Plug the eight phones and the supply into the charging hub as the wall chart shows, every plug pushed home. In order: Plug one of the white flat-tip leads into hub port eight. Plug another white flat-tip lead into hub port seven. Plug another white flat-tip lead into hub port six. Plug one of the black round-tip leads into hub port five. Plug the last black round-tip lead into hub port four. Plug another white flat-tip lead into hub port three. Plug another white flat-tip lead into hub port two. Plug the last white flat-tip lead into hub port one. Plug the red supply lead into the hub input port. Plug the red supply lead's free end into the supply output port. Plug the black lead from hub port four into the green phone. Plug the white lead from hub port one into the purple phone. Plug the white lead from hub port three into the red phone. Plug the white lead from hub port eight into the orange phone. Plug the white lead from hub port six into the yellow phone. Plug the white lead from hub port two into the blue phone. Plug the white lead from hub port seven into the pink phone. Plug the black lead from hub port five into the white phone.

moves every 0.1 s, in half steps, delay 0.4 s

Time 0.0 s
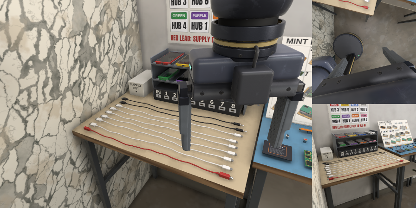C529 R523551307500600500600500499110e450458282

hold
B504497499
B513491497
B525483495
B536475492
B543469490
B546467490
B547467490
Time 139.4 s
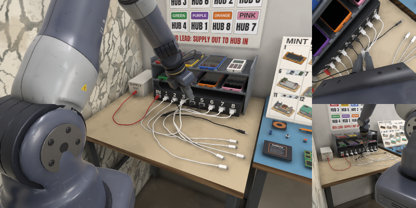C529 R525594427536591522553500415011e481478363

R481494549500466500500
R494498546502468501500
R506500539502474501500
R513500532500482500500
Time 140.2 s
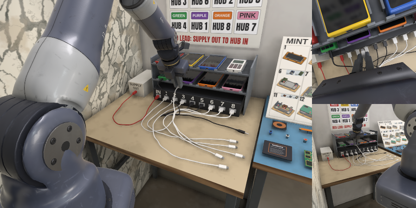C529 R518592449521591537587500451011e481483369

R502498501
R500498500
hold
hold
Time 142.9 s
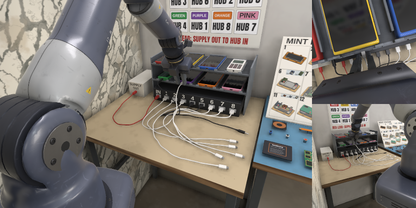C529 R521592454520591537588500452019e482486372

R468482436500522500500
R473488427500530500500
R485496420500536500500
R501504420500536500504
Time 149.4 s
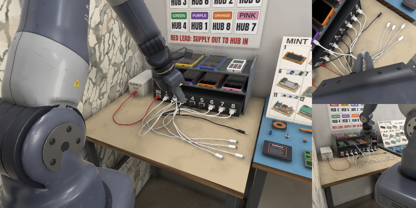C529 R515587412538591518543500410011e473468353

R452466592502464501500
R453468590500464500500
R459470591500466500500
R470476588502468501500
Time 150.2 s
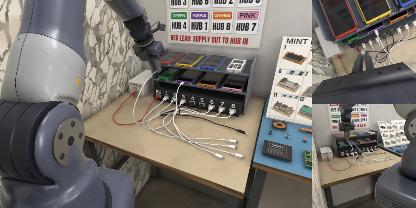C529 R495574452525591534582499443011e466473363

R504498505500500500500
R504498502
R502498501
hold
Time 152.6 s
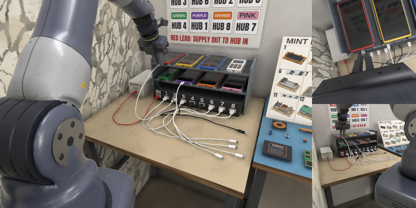C529 R498573466520591536588500452011e469482372

R502498501
R497498494
R497498492
hold
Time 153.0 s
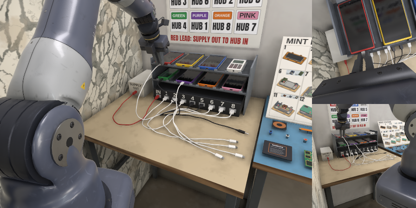C529 R499573467520591535587500452011e470483373

hold
R498498495500500500514
R498498495500500500509
hold
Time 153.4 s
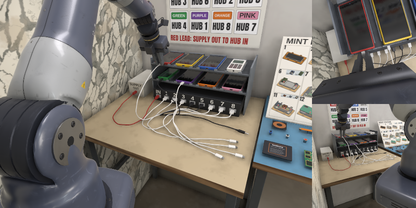C529 R499573467520591537588500452011e469481372

hold
R495494488500502500500
R484486469500504500500
R475482449500512500500
R471482435500526500500
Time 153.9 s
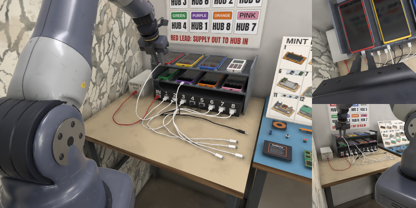C529 R498573466520591537588500452020e469481371

R477490432500534500500
R491500430500536500500
R510512429500536500504
R527522431498536499500
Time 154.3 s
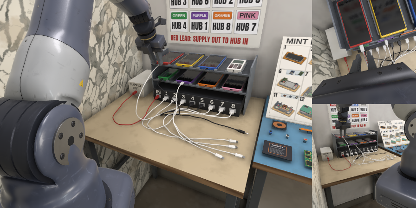C529 R495571458523591536584500446020e466475365

R538528432498538499500
R542530432500538500500
R543530430500538500500
R543532430500538500500
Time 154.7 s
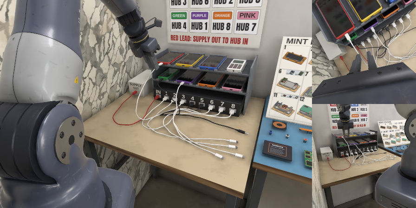C529 R494572444532590529566501425024e464470359

R542532432500538500500
R542532432500536500500
R542532432498536499500
R541532431498536499500
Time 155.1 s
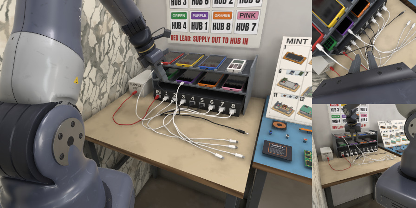C529 R502578431538591520546500411024e466469357

R540530433500536500500
R541532431500538500500
R541532431500536500500
R540530433500536500500
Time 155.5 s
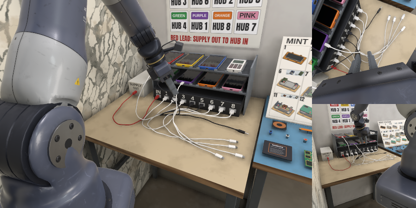C529 R512585416541591508519500402024e470470357

R540530433498536499500
R540532433498536499500
R538532432500536500500
R538532432500536500500
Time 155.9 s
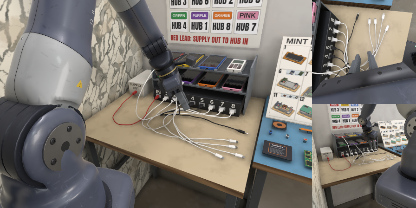C529 R521592402542591497492500400024e476472357

R539532434500536500500
R537534438500536500500
R534534448499532497500
R527532465499522497500
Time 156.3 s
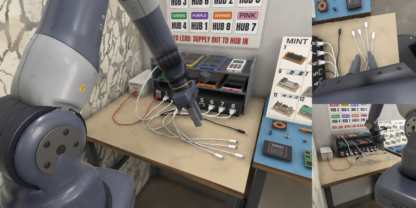C529 R531600385539591484462500408024e486476357

R517524480500512500500
R510512489
R505504496
R504502497
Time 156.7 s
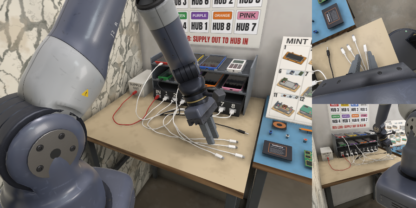C529 R539608373534591475440500420024e495481358

hold
hold
R498500499
hold
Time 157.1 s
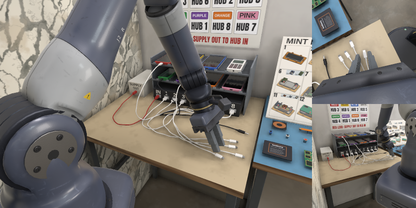C529 R541611371533591474437500422024e497482358

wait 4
R500500500
hold
hold
hold
R497512501500506500496
R495524502500508500500
R496526503500506500500
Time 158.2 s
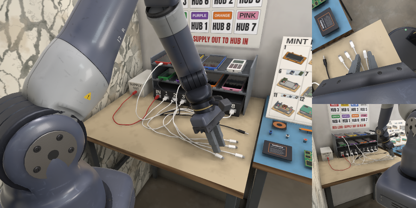C529 R541611371533591474438500422024e497483358

R497520501
R498518499
R498516499
R501510498
hold
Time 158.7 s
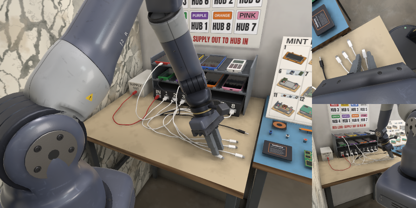C529 R541616372532591472434500425020e499487361

R501504498500500500481
hold
hold
hold
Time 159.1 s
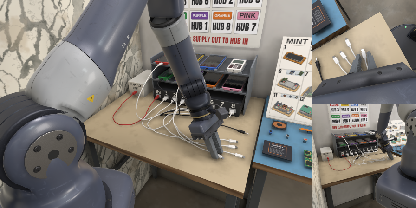C529 R540618372532591472434500425019e500488362

hold
hold
R497486496499496502500
R499466497499488502500
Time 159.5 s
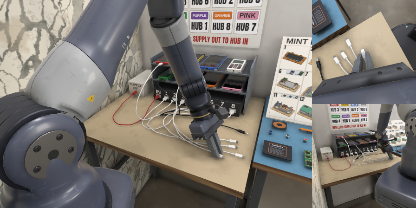C529 R541618372532591473434501425011e500488362

R502452501500478500500
R502450505500470500500
R501456516500464500500
R501464528500462500500
R501474537500464500500
R499480545500464500500
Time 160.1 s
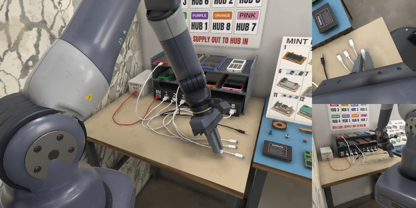C529 R541611372535591476444500417011e496481357

R498482551500462500500
R497484553500462500500
R496486555502462501500
R497488553502464501500
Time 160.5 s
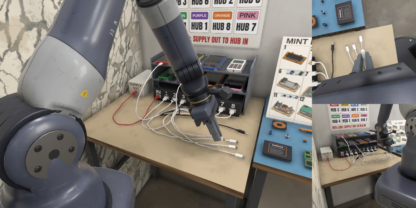C529 R541604379540591486468500405011e491477355

R499486554503464499500
R498486555501462498500
R495486554500462500500
R496486555500462500500
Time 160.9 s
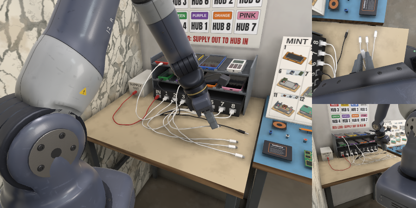C529 R540601389542591497493500400011e489476356

R497486553502464501500
R496488552502464501500
R495488554500462500500
R495486554500462500500
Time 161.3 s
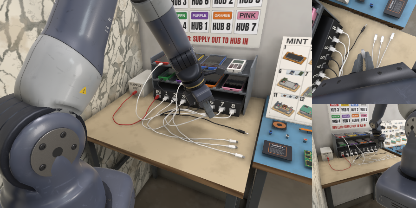C529 R540598401542591509521500402011e488476357

R495486554500464500500
R495486554500462500500
R496488552500462500500
R498488551502462501500
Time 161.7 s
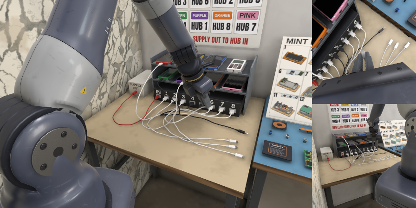C529 R539595415537591521550500414011e487477358

R502492548502464501500
R507496547500464500500
R511498540500472500500
R513500532500482500500
